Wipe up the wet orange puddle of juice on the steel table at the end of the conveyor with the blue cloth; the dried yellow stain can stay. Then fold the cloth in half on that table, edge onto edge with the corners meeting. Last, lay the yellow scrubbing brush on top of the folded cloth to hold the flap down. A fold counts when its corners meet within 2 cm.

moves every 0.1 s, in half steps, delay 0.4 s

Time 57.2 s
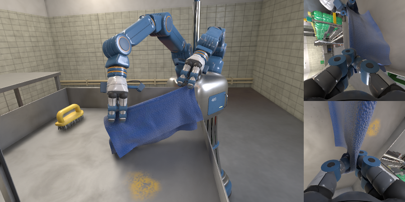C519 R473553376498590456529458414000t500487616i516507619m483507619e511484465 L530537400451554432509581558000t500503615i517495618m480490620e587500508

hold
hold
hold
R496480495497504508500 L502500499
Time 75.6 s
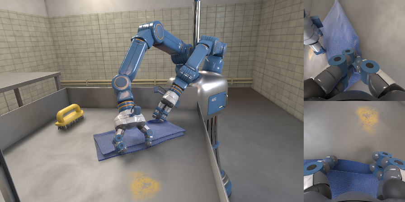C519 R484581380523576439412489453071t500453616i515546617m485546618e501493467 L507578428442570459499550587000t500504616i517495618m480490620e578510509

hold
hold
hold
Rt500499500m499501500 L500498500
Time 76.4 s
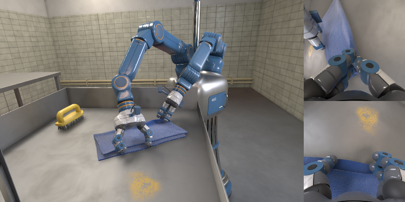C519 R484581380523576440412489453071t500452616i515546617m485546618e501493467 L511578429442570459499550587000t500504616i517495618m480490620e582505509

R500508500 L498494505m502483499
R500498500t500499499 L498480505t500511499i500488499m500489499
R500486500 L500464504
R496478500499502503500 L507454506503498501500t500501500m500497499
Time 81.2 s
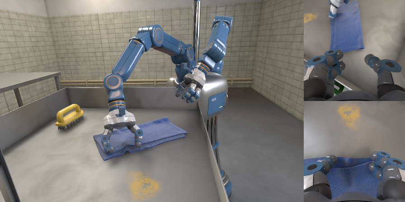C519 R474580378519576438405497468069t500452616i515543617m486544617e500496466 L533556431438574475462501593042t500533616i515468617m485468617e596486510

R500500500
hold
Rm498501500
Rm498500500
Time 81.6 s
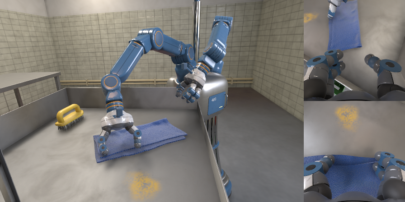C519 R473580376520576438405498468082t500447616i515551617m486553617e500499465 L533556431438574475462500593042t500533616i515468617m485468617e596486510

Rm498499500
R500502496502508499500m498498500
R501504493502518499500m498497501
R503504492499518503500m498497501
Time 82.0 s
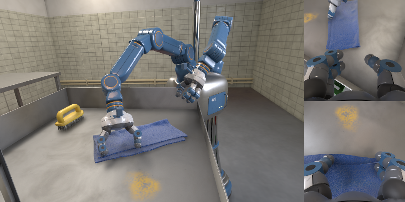C519 R473580376520576438405498468086t500446616i515552617m485557617e500499465 L533556431438574475462500593042t500533616i515468617m485468617e596486510

R503508496499510507500m498496501
R502510499498504510500
R503508501498500510500m497496500
R501506502m497495500
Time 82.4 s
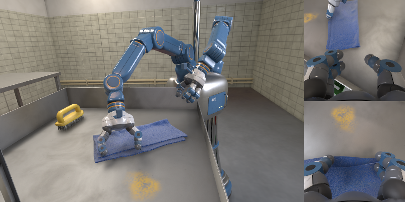C519 R473580375514576437403498476085t500446616i515552617m485556617e501498464 L533556431438574475462500593042t500533616i515468617m485468617e596486510

R500506500501500502500
Rm497496501
Rt500499500
Rt500498500i500502500
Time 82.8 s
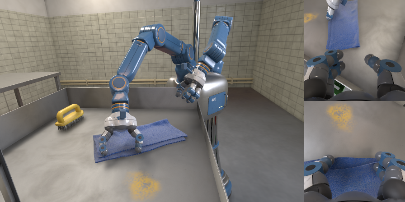C519 R474581375507576436403490478085t500446616i515552617m485555617e503495464 L533556431438574475462501593042t500533616i515468617m485468617e596486510

Rt500492499i500507500m497504501
Rt500489499i500509500m497508501
Rt500489499i500507500m497509500
Rt500491499m497508500
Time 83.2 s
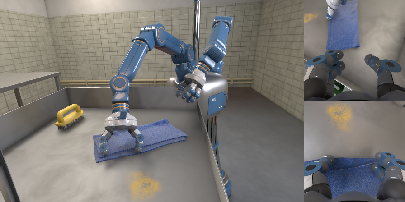C519 R474581375506576436403489478084t500446616i515552617m485553617e503495464 L533556431438574475462501593042t500533616i515468617m485468617e596486510

Rm497507499
hold
Rt500500501i500499500m499504499
Rt500506502i500496501m500499500
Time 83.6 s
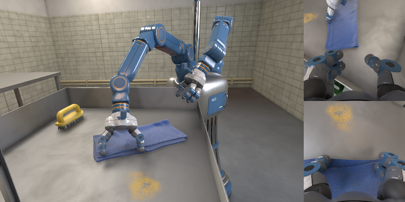C519 R474581375506576436403489478099t500437616i515560618m485558618e503495464 L533556431438574475462501593042t500533616i515468617m485468617e596486510

Rt500511502i500493501m500495500
Rt500515502i500490501m500491501
Rt500511501
Ri500495500m499495500
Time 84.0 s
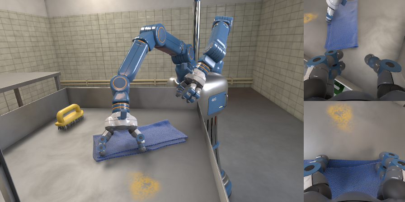C519 R474581375506576436403490478103t500435616i515560618m485561618e503495464 L533556431438574475462501593042t500533616i515468617m485468617e596486510

R498506501
Rt500501499
Rt500499498i500501499
R498492501m498500499
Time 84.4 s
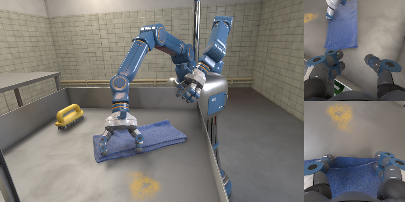C519 R474581375506576436403490478084t500447618i515552619m486555619e503495464 L533556431438574475462501593042t500533616i515468617m485468617e596486510

R499474503m498499499
R503460512500498500500i500500499
R507452528500496500500t500495500i500506500m500503500
R510464555500490500500t500491500i500510500m500508500
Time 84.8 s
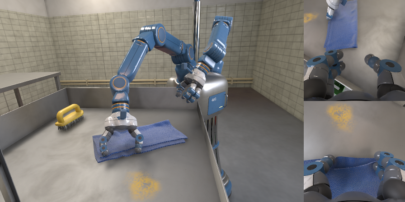C519 R474581375506576436403490478082t500448617i515550618m486554618e503495464 L533556431438574475462501593042t500533616i515468617m485468617e596486510

R509486551
R505498524499496498500
hold
hold
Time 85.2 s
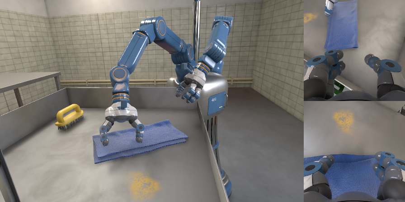C519 R475572379508576436403490476086t500445616i515553618m485554618e504488467 L533556431438574475462500593042t500533616i515468617m485468617e596486510

Rt500499500
hold
R502500510500498500500
R507500523500496500500
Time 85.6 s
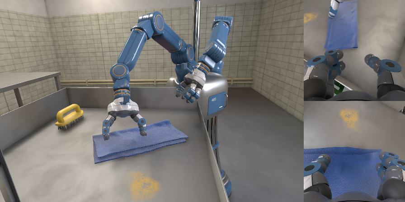C519 R476572384510576436404490473100t500438616i515561618m485561618e502483472 L533556431438574475462500593042t500533616i515468617m485468617e596486510

R511500546500492500500
R515500568500488500500
R516504576499486498500
R516510572499486498500
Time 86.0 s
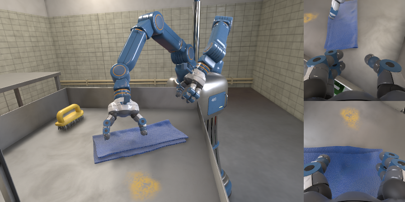C519 R476572385511576436404490473101t500437616i515561618m485561618e502482472 L533556431438574475462500593042t500533616i515468617m485468617e596486510

R515520555502490499500
R508530531502494499500
R502534514
R501534506
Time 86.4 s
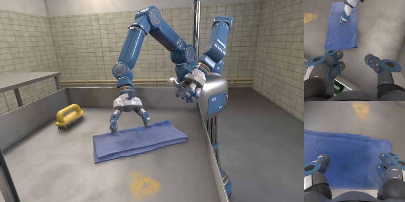C519 R480572400517576437407490464101t500437616i515561618m485561618e498476480 L533556431438574475462500593042t500533616i515468617m485468617e596486510

R502524510
R505510524
R504504542
R505504553
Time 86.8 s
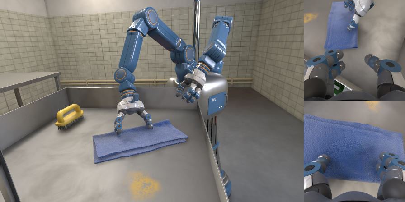C519 R481579406519576438409491460101t500437616i515561618m485561618e495477483 L533556431438574475462500593042t500533616i515468617m485468617e596486510

R506504559
R507504561
R507504557 L498502496500498500500
R505504544 L493506490501494502500
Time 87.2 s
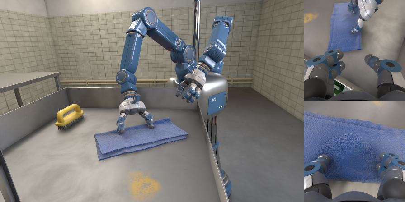C519 R482581411520576438409491460101t500437616i515561618m485561617e493477485 L533556431438574475462500593042t500533616i515468617m485468617e596486510

R502496528m498499500 L485512483500488504500
R500482513 L479518474501482506500
R502468499 L477522469502476508500
R503456488m500499500 L474526464502472508500
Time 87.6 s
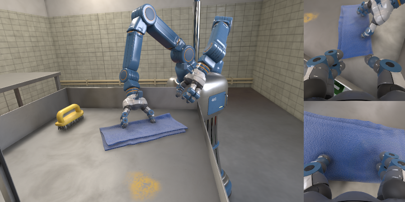C519 R484581425520576438409491460101t500437616i515561618m486562617e493472491 L533556431438574474461500592042t500533616i515468617m485468617e596486510

R507460468502498495500m501500500 L471528463502472508500
R511476444504494489500 L469528462500472509500
R515492429505490487500 L471526463500472509500
R514500427502492486500 L475524465502476508500
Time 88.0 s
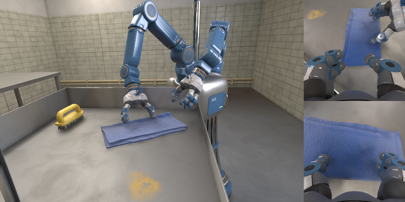C519 R485576427519576438409491460101t500437616i515561618m484561617e495468493 L528560425439572465448497585042t500533616i515468617m485468617e592491509

R512500441501494488500 L481518474501480506500
R510498460501496493500 L485512483500486504500
R507498477500498496500 L493506490499492503500
hold
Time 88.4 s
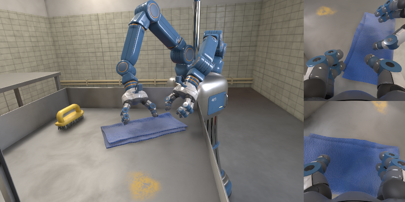C519 R487571414529576442411499455101t500437616i515561618m485561617e497469489 L522567417443568454432492572042t500533616i515468617m485468617e584503508

R499498498500500500500
R498498501
hold
R498504501 L501504502
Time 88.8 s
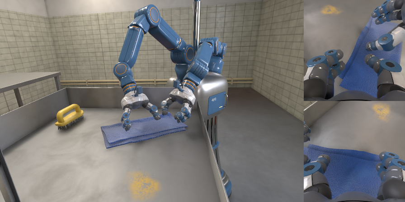C519 R489571406534575443412505453101t500437616i515561618m485561617e497474483 L519569413446567449426490566042t500533616i515468617m485468617e580512508

R499510498 L502514504
R499516498 L505524506
R498518496 L506530508
R496518497 L508528507
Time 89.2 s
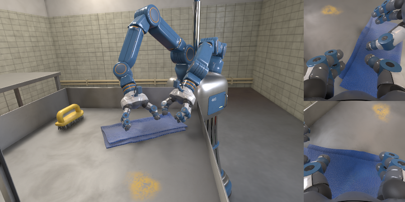C519 R489571406534575443412505453101t500437616i515561618m485561617e497474483 L519569413446567449426490566042t500533616i515468617m485468617e580512508

R496516497 L504524505
R497516499 L504520503
R499516498 L501516502
R496512497 L500512500
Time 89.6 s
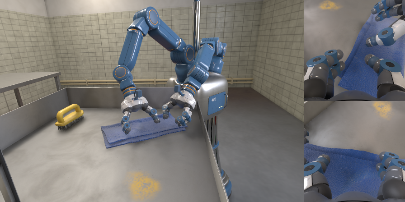C519 R488575405534575443412505453101t500437616i515561618m485561617e496477482 L520575414446567449426490566042t500533616i515468617m485468617e581512508

R493504494
R490502494
R487502491
R484500490m498501500
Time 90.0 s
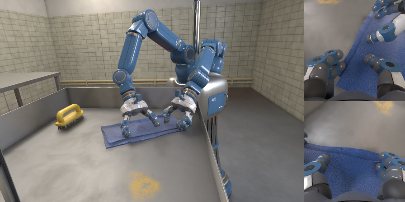C519 R488578405534575443412505453101t500437616i515561618m485561617e495480481 L521579415446567449426490566042t500533616i515468617m485468617e582513507

R485500492
R488500494
Lm498500501
Rm497502500
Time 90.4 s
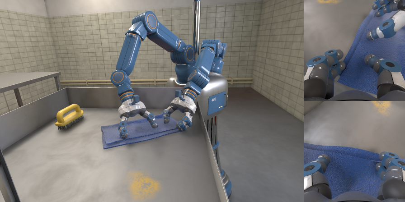C519 R485579403534575443412504453101t500437616i515561618m486560618e494481480 L521579415446567449426490566042t500533616i515468617m486469617e582514507

Rm497503499
Lm498499500
L500502500
R499500498 L500504500
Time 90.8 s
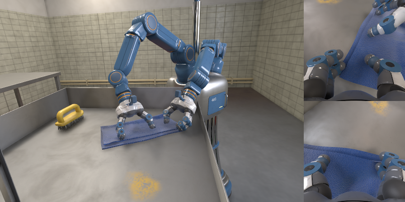C519 R484579402534575443412505453100t500437616i515561618m486560618e494483479 L521579415446567449426490566042t500533616i515468617m486469617e582514507

R496500497 L500506500
R496500495m498503499 Lm497498500
R493500494
R492500493
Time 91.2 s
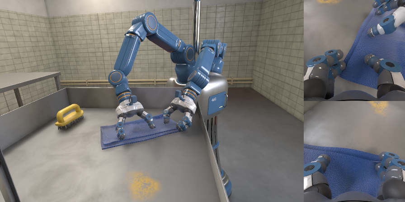C519 R484579402534575443412504453101t500437616i515561618m485560617e494483479 L521579415446567449426490566042t500533616i515468617m486469617e582514507

R492502493 Lm495497501
R492502493
R495500494m499503500
Lm495497501
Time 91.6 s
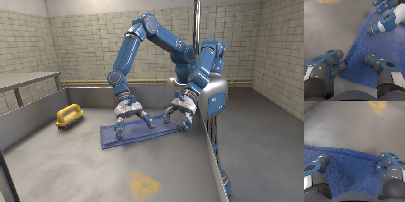C519 R482578401534575443412504453101t500437616i515561618m484561617e494483478 L521580415446567449426490566042t500533616i515468617m486469617e582515507

hold
Lm494497501
hold
R500494500
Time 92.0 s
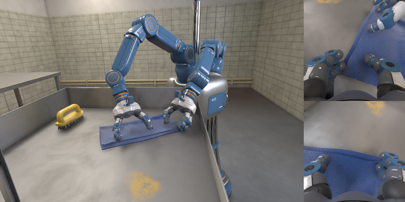C519 R481578400534575443412505453101t500437616i515561618m484561617e494485478 L521580415446567449426490566042t500533616i515468617m486469617e582515507

R500480500 L501504502
R488474494 Lm494496501
R470478488m501499500
R460492481
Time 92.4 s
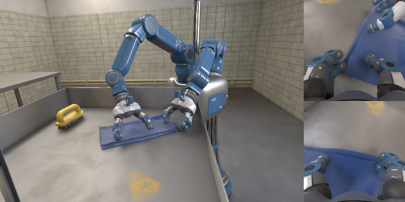C519 R481578400534575443412504453101t500437616i515561618m484562618e494485478 L521579415446567449426490566042t500533616i515468617m486469617e582515507

R460510481
R472520487m501499500
R487524495
R497518499
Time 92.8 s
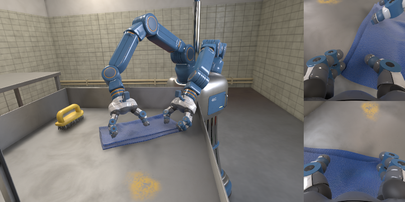C519 R478574399534575443412504453102t500437616i515561618m483563617e494484478 L521579415446567449426490566042t500533616i515468617m485468617e582514507

R501508497
R500502496
R497500493
R494500492
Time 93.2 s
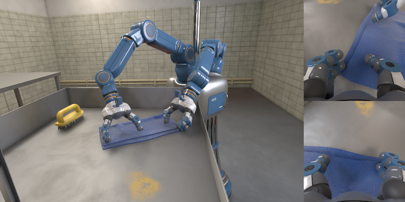C519 R472578396534575443412505453101t500437616i515561618m485562617e492491475 L521579415446567449426490566042t500533616i515468617m485468617e582514507

R496502491
R496500491m499500500
R496500491
hold
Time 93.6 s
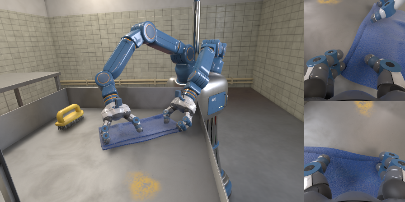C519 R472578395534575443412505453101t500437616i515561618m485561617e492492475 L521579415446567449426490566042t500533616i515468617m485468617e582514507

R498502496
hold
hold
R500500500m499502500
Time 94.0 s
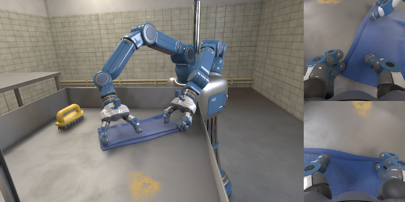C519 R471578393534575443412505453101t500437616i515561618m485560618e492494474 L521579415446567449426490566042t500533616i515468617m485468617e582514507

R500494500 L500498500
R500482500 L500482500
R498468501 L501466502m495498500
R497458504m500501500 L504452505m499500500
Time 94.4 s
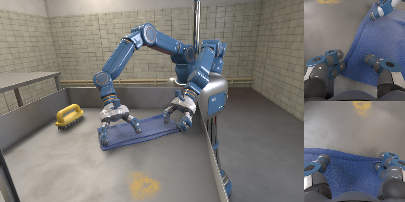C519 R471578393534575443412505453100t500437616i515561618m485560618e492494474 L521579415446567449426490566042t500533616i515468617m485468617e582514507

R493454508500502500500m501500500 L513446514501496497500m503502500
R484458514500506500500 L526448523502490495500m505502500
R471462527500510500500 L541450536504484489500
R454462539501514502500 L555450547505480487500
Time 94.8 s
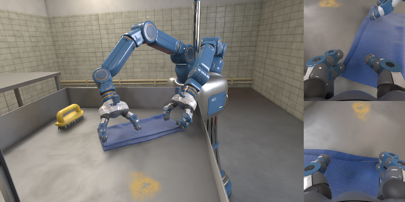C519 R470573393534575443412505453101t500437616i515561618m484561618e493491474 L521574415446567449426490566043t500533616i515468617m480466618e582511508

R449466546501518502500 L560450551505478487500
R452472543501516502500 L559454550505478487500
R461478534501514502500 L550462540505482487500
R472484524500510500500 L535474528505488491500
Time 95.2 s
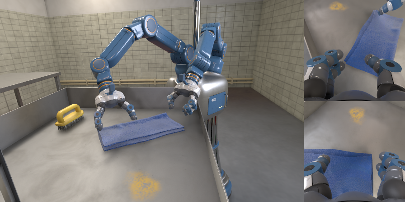C519 R466564397531575441409504458101t500437616i515561618m485561618e493485478 L528563421454571446420493559042t500533616i515468617m484468618e582493512

R484490512 L520486515502492495500
R495498504500502500500
hold
R500500500 L500500500
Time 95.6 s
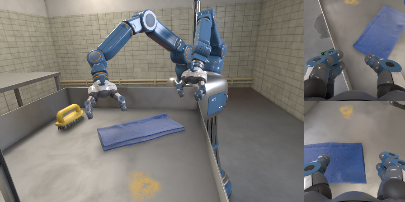C519 R456558406523576438405503469101t500437616i515561618m485561618e493478483 L540554431469576443412499547042t500533616i515468617m485468618e579475525

hold
R492496506500502500500t500505500i500495500m500495500 L504498503
R480494514501506502500t500511500i500489500m500490500 L508498503500498500500
R462488527501512502500t500512500i500488500m500489500 L516494506
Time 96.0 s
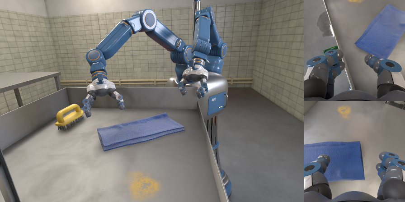C519 R455558407522575438404503471101t500437616i515561618m485561618e493477485 L542553432471576442411500545042t500533616i515468617m485468618e578473528

R444482542501520502500t500511500i500489500m500489500 L524492509500496500500
R432478552501524502500t500511500i500489500m500489500 L534488511500496500500
R425478557499526503500t500511500i500488500m500489500 L541488516500494500500
R423482556499526503500t500512500i500488500m500489500 L545486516500494500500
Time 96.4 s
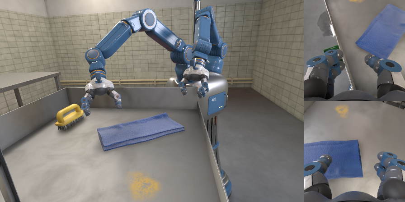C519 R452557408520576438404503473094t500441616i515557618m485558618e493477485 L543553433472577442410500544042t500533616i515468617m485468618e578472528

R423486556501526502500t500512500i500488500m500488500 L548484517500494500500
R421494557502526504500t500504500i500498500m500497500 L548486517502492499500
R422500559502528504500t500506499i500495499m500495499 L545486516502492499500
R423506556501528502500t500503500i500497500 L538488515500494500500
